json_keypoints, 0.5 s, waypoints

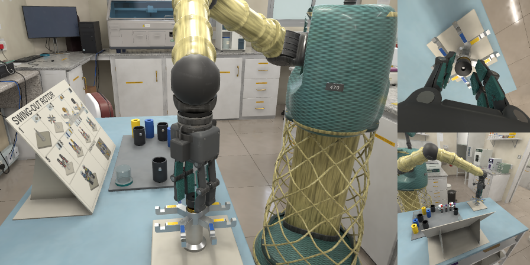R 931 -218 141, 0 -1 -100, 29 96 -1, 44. Camera 1387 5 475, -84 -40 -37, -43 90 1
{"arm": {"points": [931.4, -217.0, 260.7, 921.7, -248.2, 140.9, 940.4, -187.1, 140.5]}}

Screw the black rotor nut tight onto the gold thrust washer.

{"arm": {"points": [931.2, -217.8, 261.0, 928.3, -227.5, 141.0, 934.1, -208.3, 141.0]}}
